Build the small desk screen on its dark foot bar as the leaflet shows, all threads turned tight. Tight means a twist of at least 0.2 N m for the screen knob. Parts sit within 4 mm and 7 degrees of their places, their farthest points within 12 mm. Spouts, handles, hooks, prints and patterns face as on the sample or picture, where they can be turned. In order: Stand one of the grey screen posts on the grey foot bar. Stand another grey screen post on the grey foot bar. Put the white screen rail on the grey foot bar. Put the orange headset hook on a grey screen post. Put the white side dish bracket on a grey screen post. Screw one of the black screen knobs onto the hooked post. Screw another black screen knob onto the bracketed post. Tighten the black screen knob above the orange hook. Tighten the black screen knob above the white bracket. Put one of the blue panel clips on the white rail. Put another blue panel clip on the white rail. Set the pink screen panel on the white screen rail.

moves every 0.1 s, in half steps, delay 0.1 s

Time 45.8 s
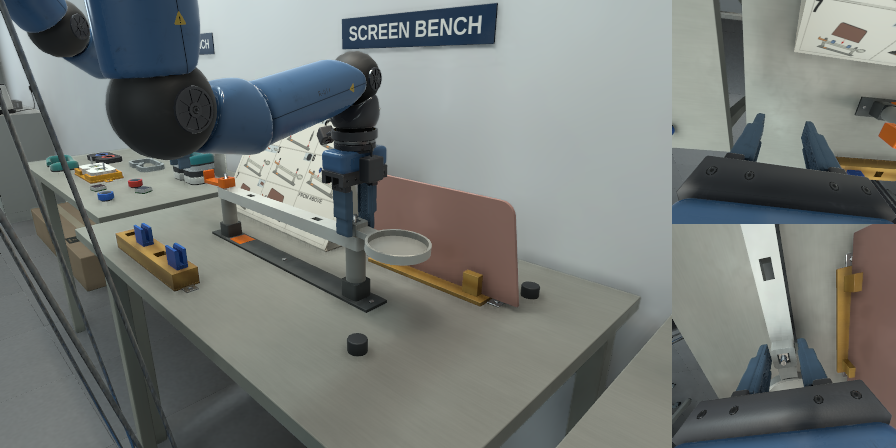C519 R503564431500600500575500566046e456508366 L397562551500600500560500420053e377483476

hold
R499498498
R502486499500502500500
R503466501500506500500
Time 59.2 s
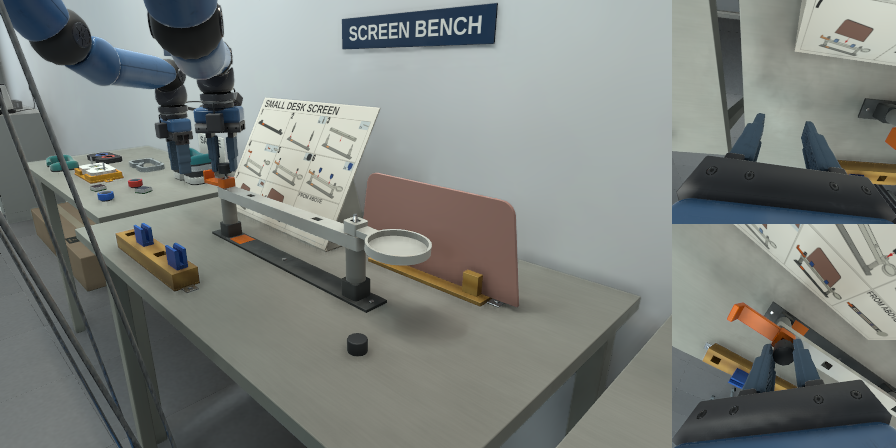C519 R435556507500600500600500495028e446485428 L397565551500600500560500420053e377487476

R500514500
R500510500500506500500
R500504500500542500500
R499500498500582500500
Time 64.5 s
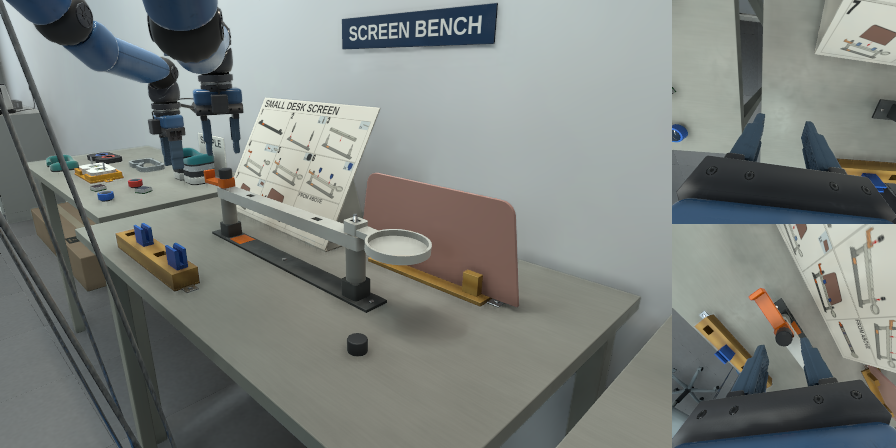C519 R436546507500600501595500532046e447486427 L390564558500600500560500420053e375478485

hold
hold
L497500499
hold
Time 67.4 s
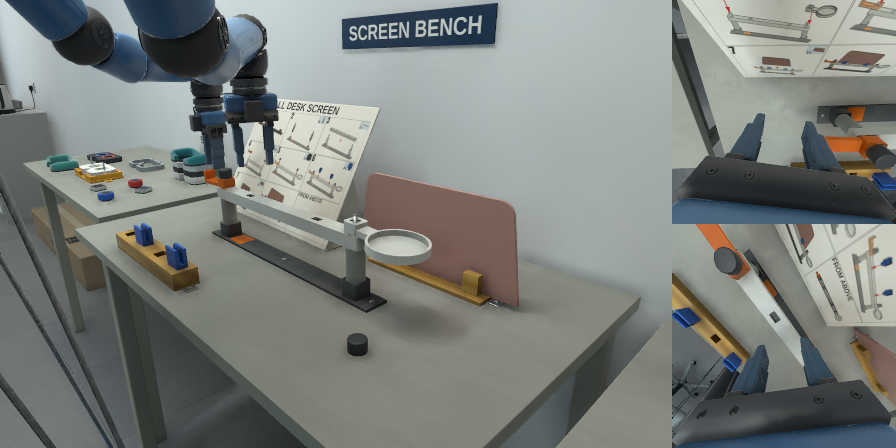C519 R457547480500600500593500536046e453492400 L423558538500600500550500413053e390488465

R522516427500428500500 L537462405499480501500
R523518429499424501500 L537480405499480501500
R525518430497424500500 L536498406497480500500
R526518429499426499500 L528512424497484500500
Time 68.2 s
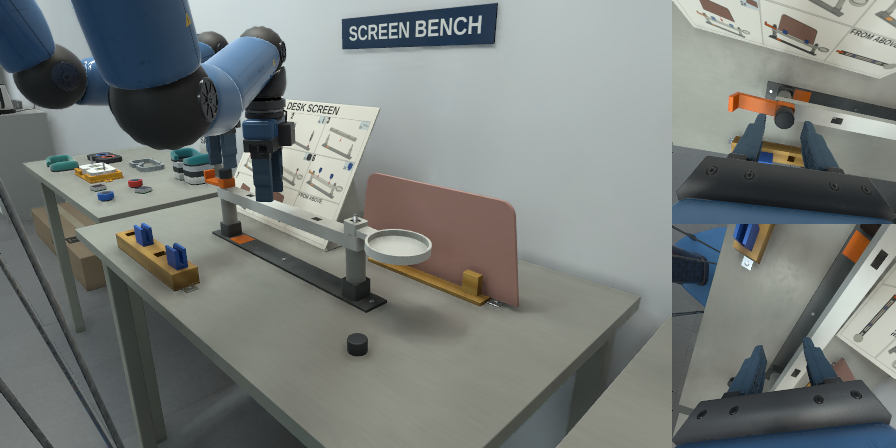C519 R467554450499600500516500599052e455507370 L435553506500600500569500427050e388502442

R532518432500426500500
R535518432500424500500
R535518432499424499500
R536516430499424499500
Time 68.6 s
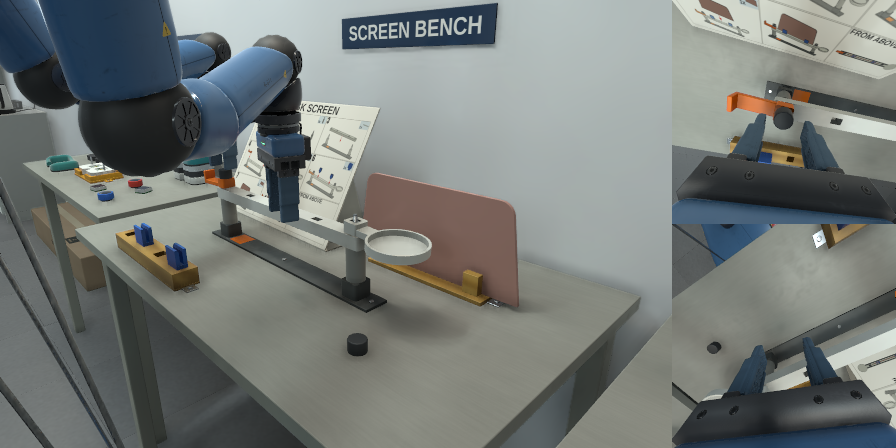C519 R476559432500600500453499588052e454510356 L435553506500600500569500428050e388502442

R538516432500426500500
R539516433500426500500
R540516435499424499500
R542516436499424499500
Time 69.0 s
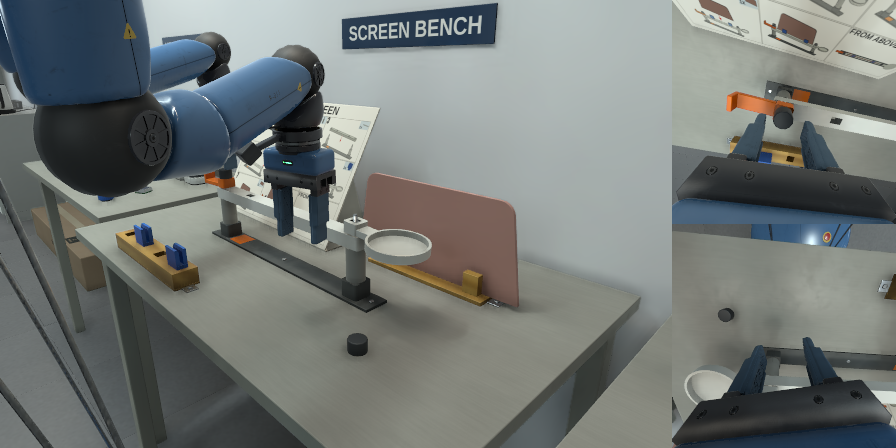C519 R484562417499600500413499549052e451511345 L435553506500600500569500428050e388502442

R543518435499424499500
R543518435499424499500
R544516436499426499500
R541526442500426500500
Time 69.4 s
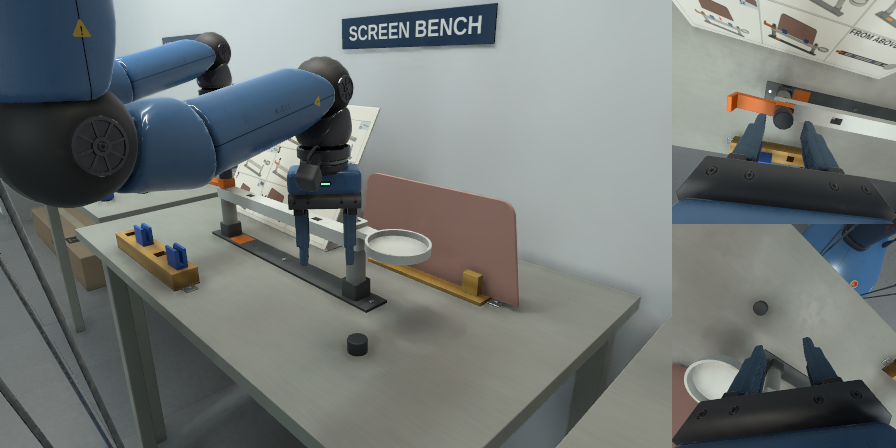C519 R494566403500600500400500493052e446511338 L435553506500600500569500428050e388502442

R538540450500426500500
R527558467499438499500
R512574483499454499500
R503570494499474499500
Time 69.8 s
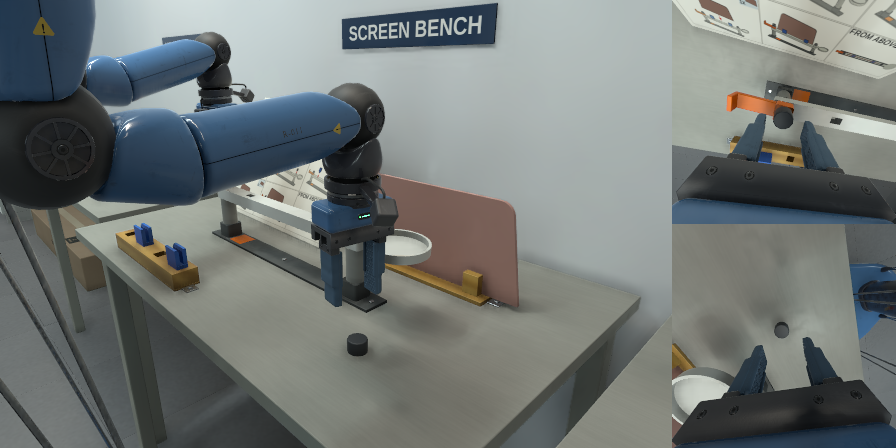C519 R501575392500600500417500444052e443511337 L435553506500600500569500428050e388502442

R500554500
R499530501501498499500
hold
R499500499500500500500
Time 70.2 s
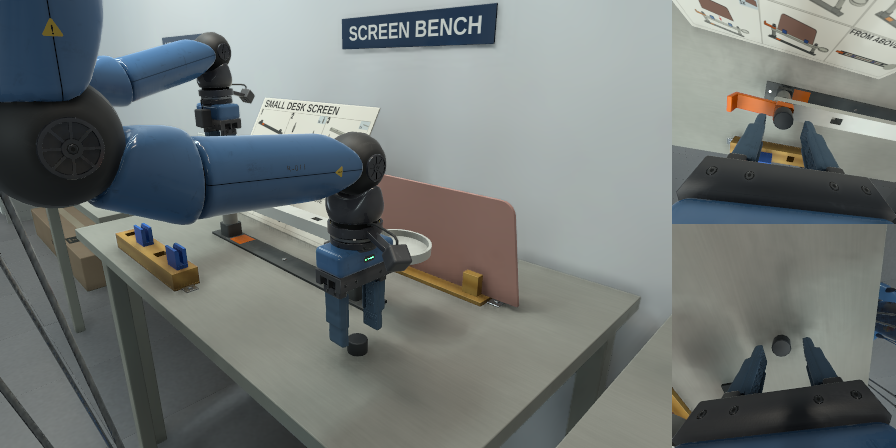C519 R502587391500600500425500434052e444511338 L435553506500600500569500428050e388502442

hold
hold
hold
R501498501
R503498500 L503500500
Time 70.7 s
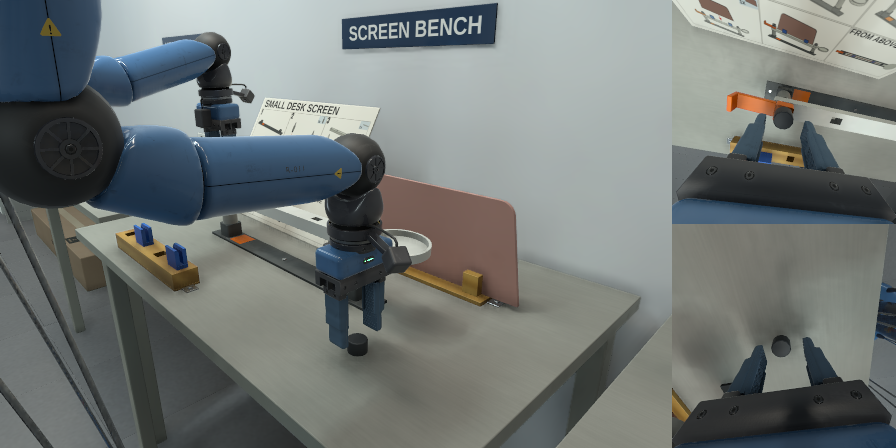C519 R502587391500600500425500434052e444511338 L435553506500600500569500428050e388502442

hold
R500500500
hold
hold
R501504504500502500500 L501510501
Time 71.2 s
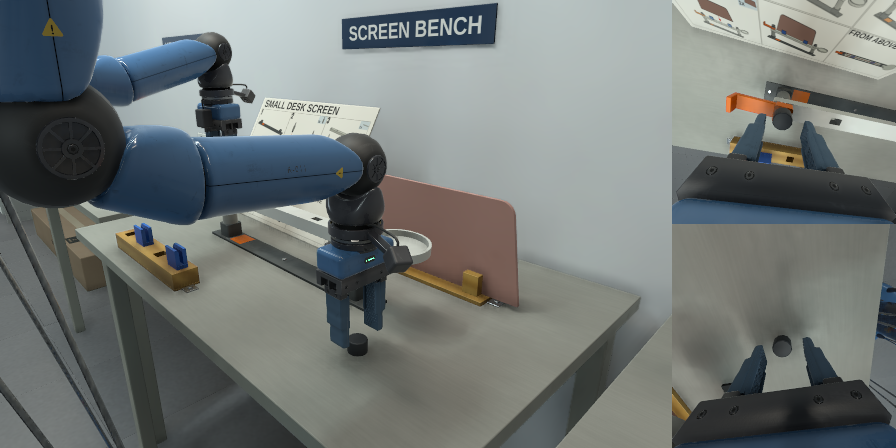C519 R502587391500600500425500434052e445511339 L435553506500600500569500428050e388502442

R501508507500504500500 L500522503
R501518504 L500524503
R501526501 L501520504
R500522500 L500512503
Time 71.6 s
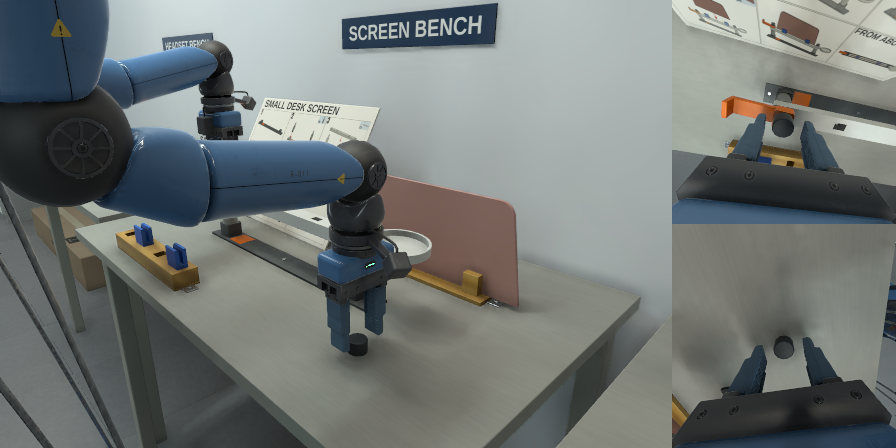C519 R502590392500600500423500436052e446511339 L436558507500600500569500428050e389502442

R499514499
R499508499
hold
hold
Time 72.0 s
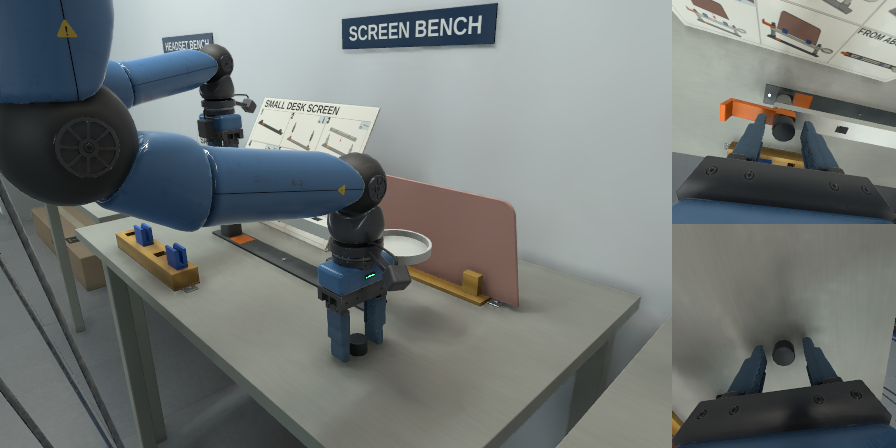C519 R502593392500600500423500436052e446511340 L435559507500600500569500428050e389502442

hold
R500500500500500500466
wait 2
R500498500
hold
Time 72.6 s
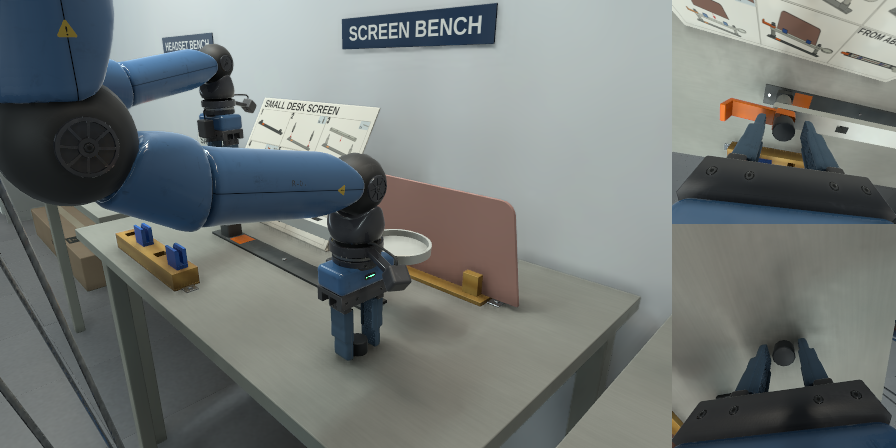C519 R502593392500600500423500436032e446511340 L435559507500600500569500428050e389502442

hold
R500490500500498500500
R500476500500490500500
R496456504500474500500
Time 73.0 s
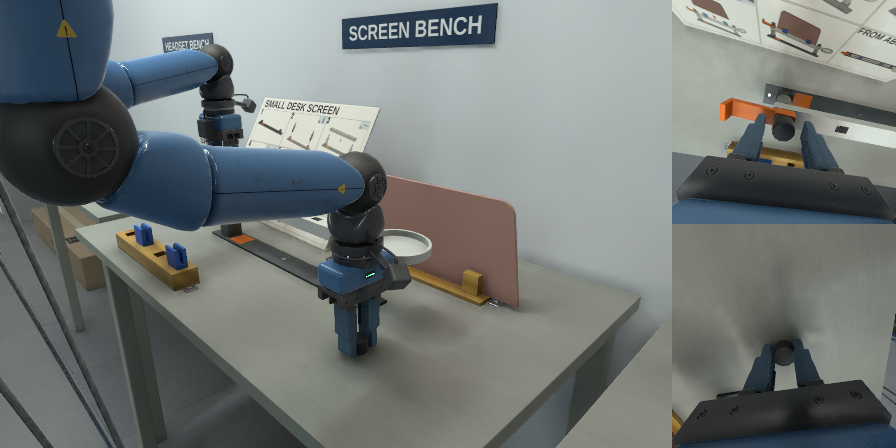C519 R502592392500600500424500435028e446511340 L435559507500600500569500428050e389502442

R493436512500452500500
R488426525500438500500
R482430539501434501500
R477438552501432501500
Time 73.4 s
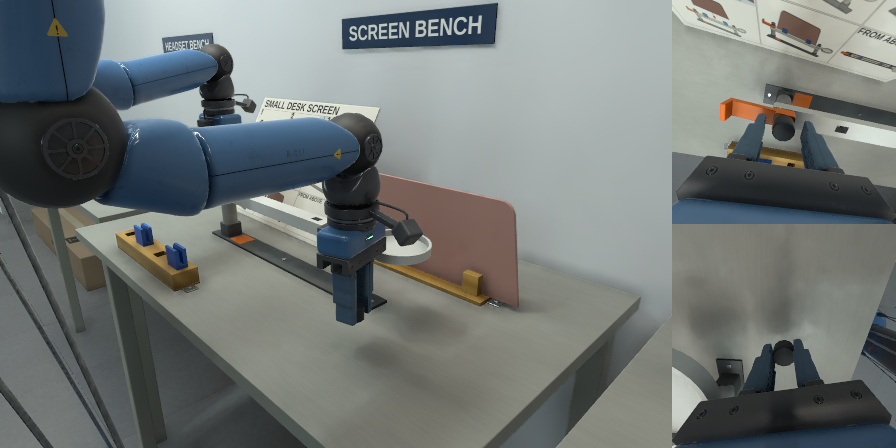C519 R501580395501600500449500414028e445511338 L435559507500600500569500428050e389502442

R477444560500432500500
R481448564500432500500
R491448566500432500500
R504448565499432501500
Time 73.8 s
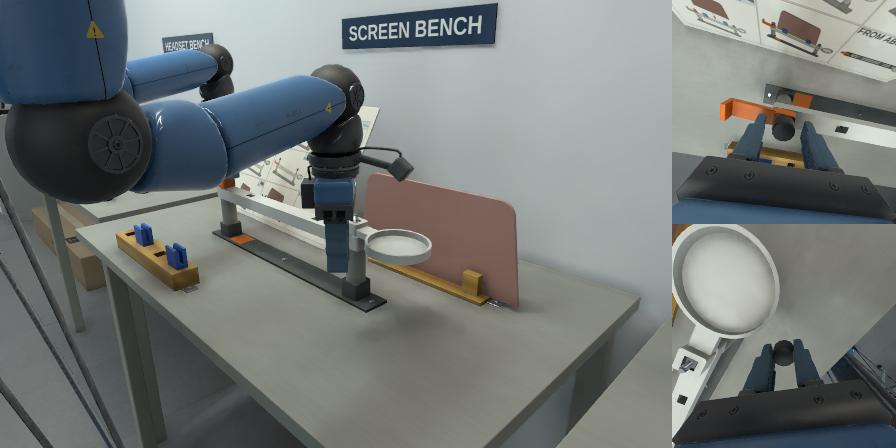C519 R496567408501600500499500400028e449511343 L435559507500600500569500428050e389502442

R516450564499432501500
R526454563501434501500
R533460562501436501500
R528478550500446500500
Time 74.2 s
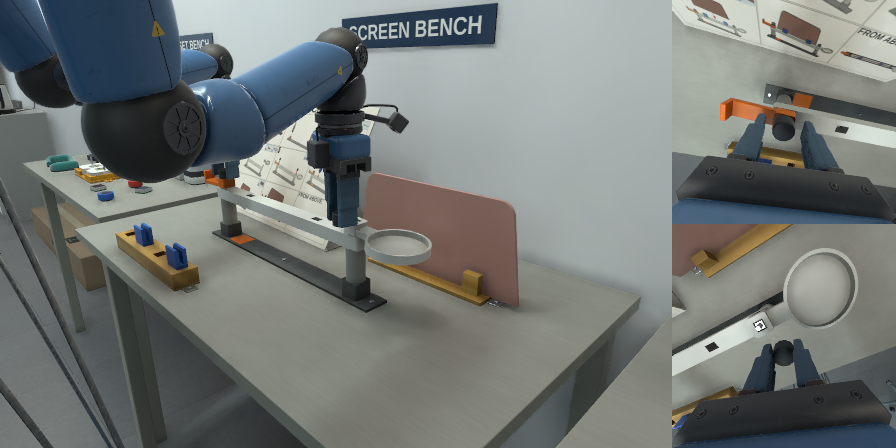C519 R499556422500600500549500413028e457510355 L435559507500600500569500428050e389502442

R517502533501462499500
R508512514501476499500
R504506504
R500500500
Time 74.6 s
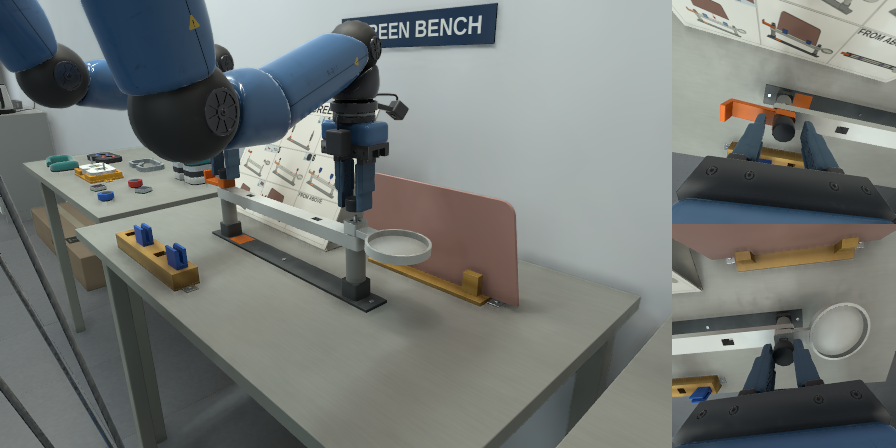C519 R503554431500600500574500432028e462508363 L436559507500600500569500428050e389502442

hold
hold
R500510500 L500500500499500499468
R499520499
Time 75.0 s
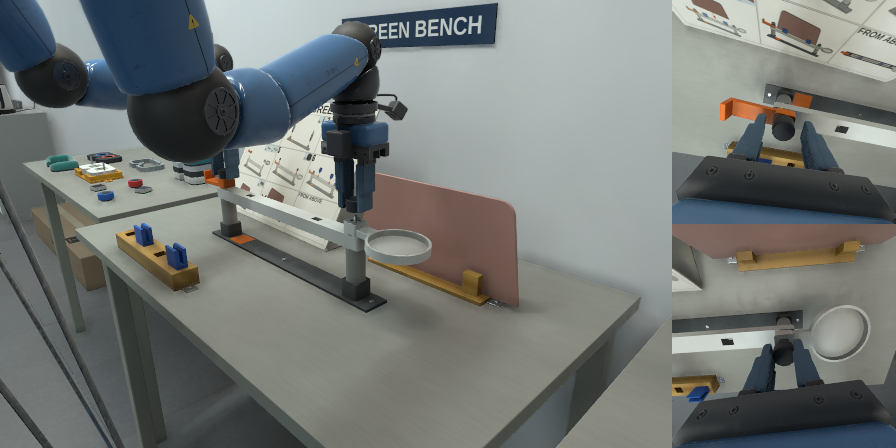C519 R503554431500600501574500433028e462508363 L435559507500600500569500428050e389502442

R499520499
R497512500500506500500
R500506500500544500500
R500500500500582500500
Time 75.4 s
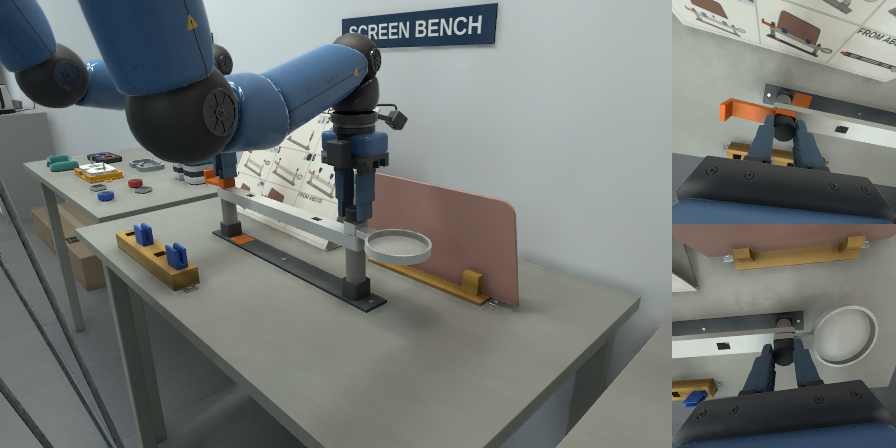C519 R503558431500600500573500431028e462508363 L435559507500600499569499428028e388502443

R500500500500600500500
R500500500500604500500 L500498500500508500500
R500500500501604501500 L500500500500544500500
R499500501501602501500 L500500500500582500500
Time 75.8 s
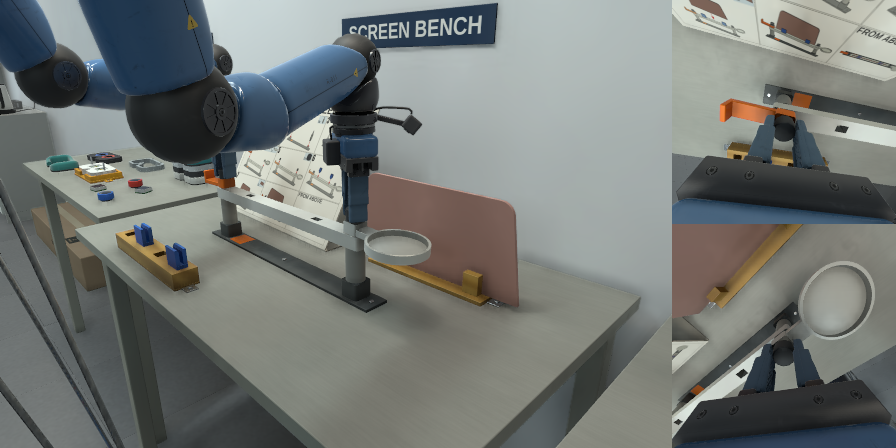C519 R503558430500600500511500401028e462508363 L435559507500600499567499426028e388502443

R499500501500602500500 L500500500501600499500
R500502503500602500500 L500500500501602499500
R501502501501604501500 L500500500501602499500
R501502501501604501500 L503500500501604499500
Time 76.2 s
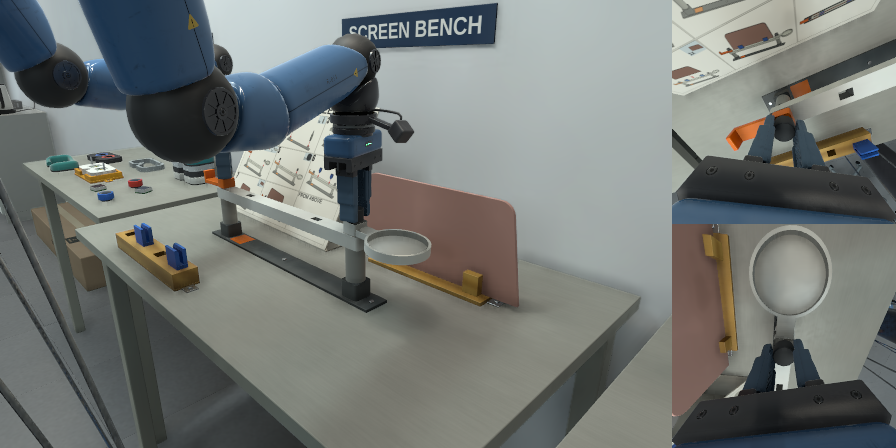C519 R503558431500600499438500422028e462508363 L435559507500600500504500400028e389502443

R501502501501604499500 L503500500500604500500
R501500501501602499500 L503500500500602500500
R501500501501602501500 L503500500500604497500
R501500501500604500500 L501500499500604497500
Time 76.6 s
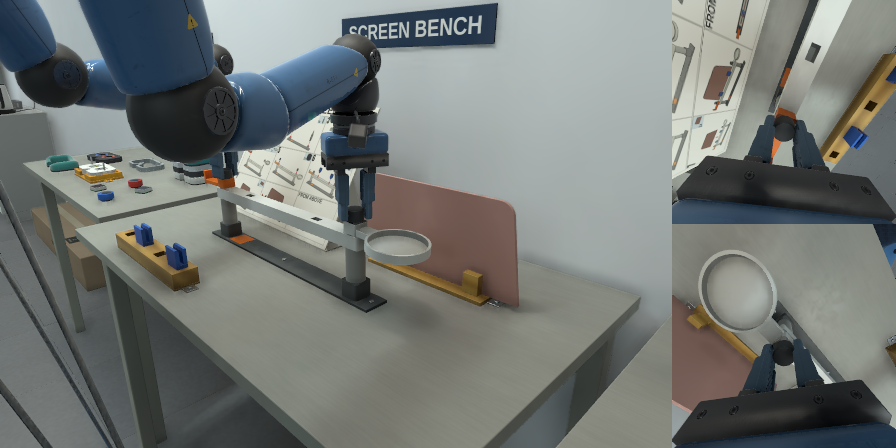C519 R503558430500600500401500489028e462508363 L435559507499600500432500427028e389502443

R500502500501604499500 L500500500500604497500
R500502500501602499500 L501500499499602499500
R501502499501602499500 L501500499499602499500
R503502500500604500500 L501500499499604499500
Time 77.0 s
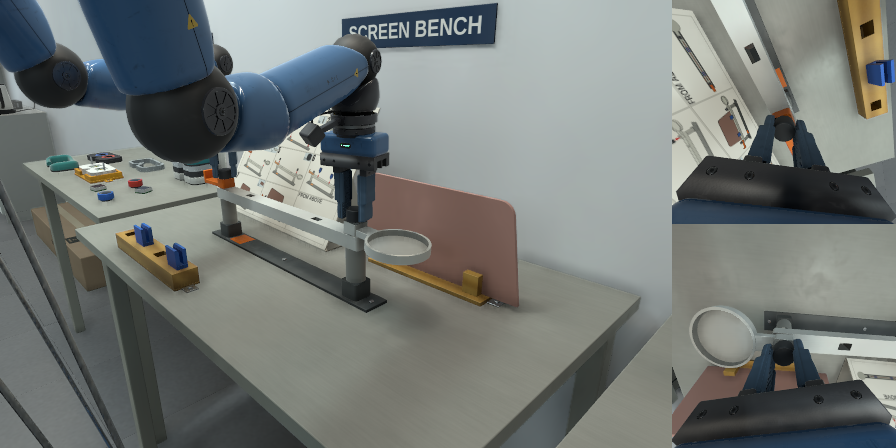C519 R503559431500600500422500563028e462508363 L435559507500600500400500496028e389502442

R503500500500604500500 L501500499499604499500
R501500499501604499500 L501500499499602499500
R501502499501604499500 L501500499499602499500
R501500499500604500500 L501500499499604499500
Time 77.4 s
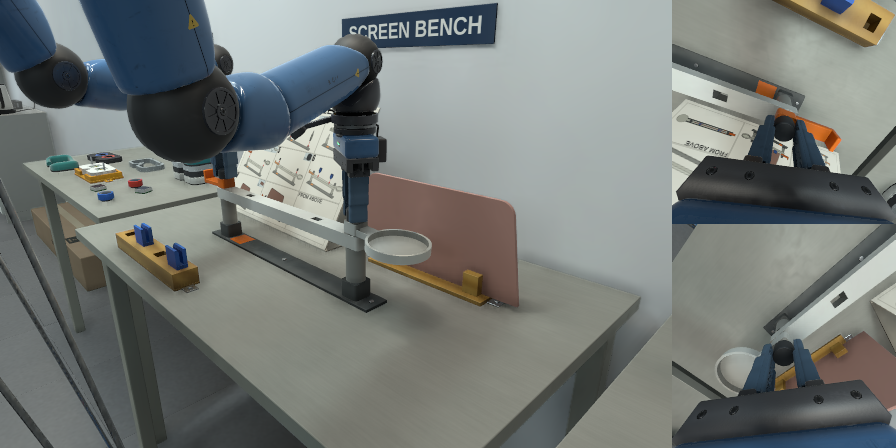C519 R503559431500600500490500599028e462508363 L435559507500600501427499568028e389502442

R501500499500602500500 L501500499499604499500
R501502499499602499500 L501500499499602499500
R500502500499604499500 L500500497499602499500
R499502499500604500500 L499500499497604500500
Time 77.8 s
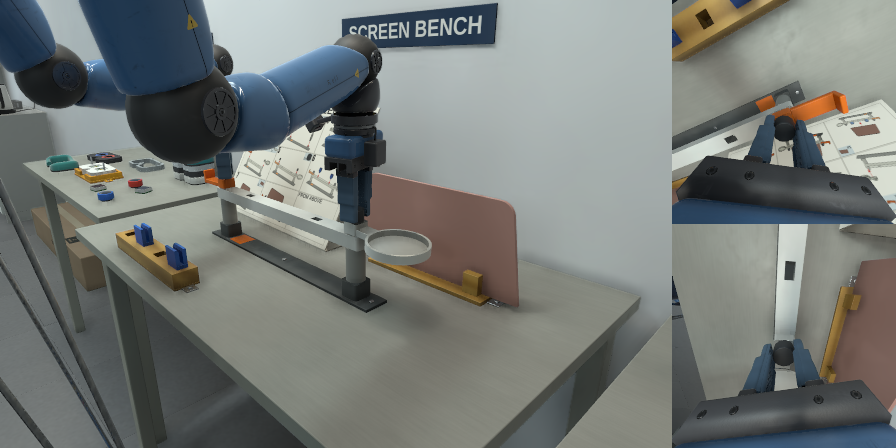C519 R503559431500600500563500577028e462508363 L436559507500600501497499600028e389502442

R500502497500602500500 L501500499497604500500
R499502499500602500500 L500500497497604500500
R499502499499604501500 L499500499500602500500
R499500499499596501500 L499500499500602500500
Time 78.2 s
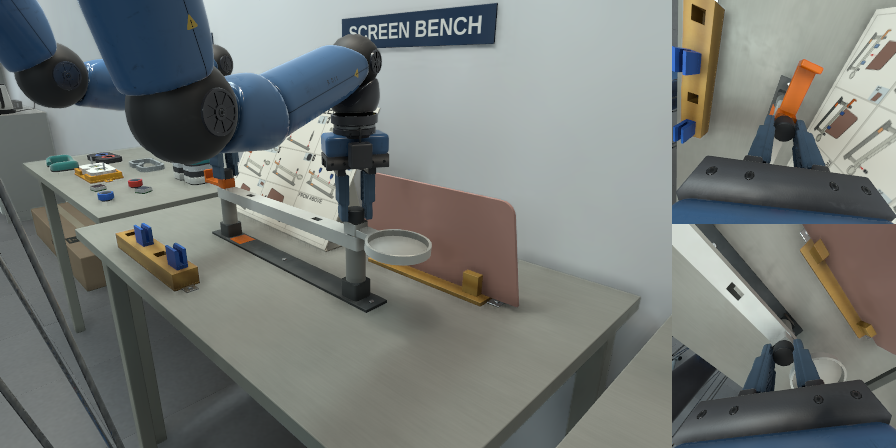C519 R503559431500600501600500510028e462508362 L436559507500600500569500572028e389502442

R499500499500560500500 L500500500499604501500
L500500500499604501500
L499500499500604500500
L499500499500596500500
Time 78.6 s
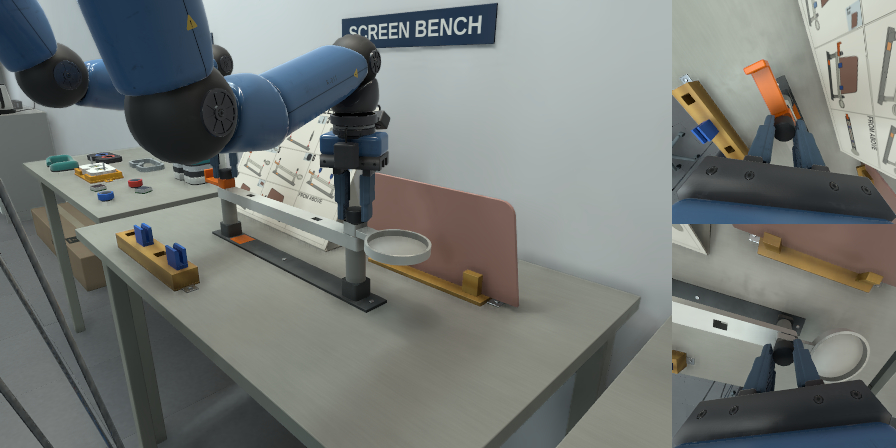C519 R503559430500600501593500464028e462508362 L436559507500600500600500502028e389502443

L500500500500558500500
L500500500500520500500
hold
hold
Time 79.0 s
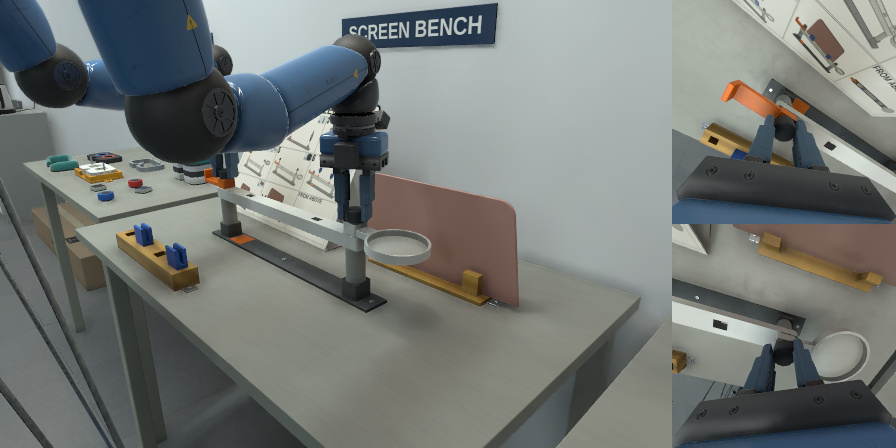C519 R503559430500600500593500464028e462508362 L436559507501600500590499457028e388502442

R500500500499500501510 L500500500500500500510
L500500500500500500509
hold
hold
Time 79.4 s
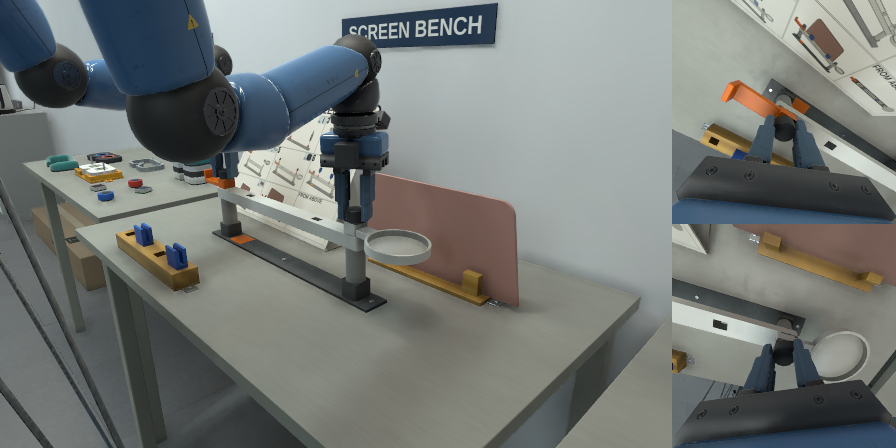C519 R503559431500600500593500464028e462508363 L435559507501600500590499457028e388502442

hold
R500500500
R500500500500492500500 L500500500500492500500
R500500500500454500500 L500500500500454500500
